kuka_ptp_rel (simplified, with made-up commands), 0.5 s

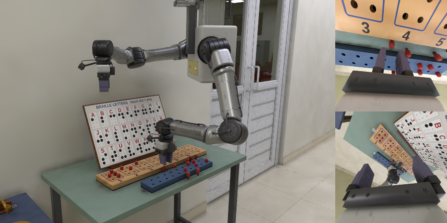R joints 81 -15 -73 56 72 -101 68, 540 177 396, 0 0 -100, 0 -100 0, 94. L joints -9 33 -35 118 21 -91 -13, 264 211 40, 0 0 -100, -82 -57 0, 26. Torso joints 509. Base. Camera 457 1499 581, -15 -96 -22, -99 15 1

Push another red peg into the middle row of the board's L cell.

R: PTP_REL {A1 -0.05, A2 0.07, A3 0.00, A4 0.18, A5 0.02, A6 -0.05, A7 0.11}
L: PTP_REL {A1 -0.31, A2 -0.24, A3 -0.42, A4 -1.88, A5 -0.55, A6 1.94, A7 -0.36}
